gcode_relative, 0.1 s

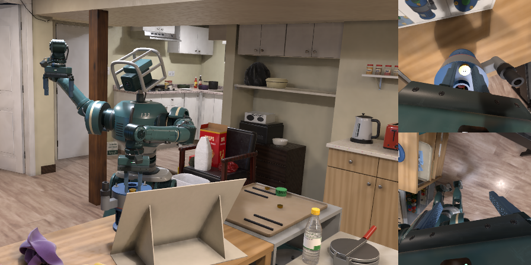R 297 -292 467, 0 0 -100, 0 -100 0, 110. L 623 193 176, 1 -1 -100, 31 -95 1, 34. Base. Camera 1947 684 652, -97 -19 -18, -20 98 5

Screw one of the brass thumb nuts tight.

T2 G91 G1 X0.0 Y0.0 Z0.0 A0.0 B0.0 C11.3 S34.5
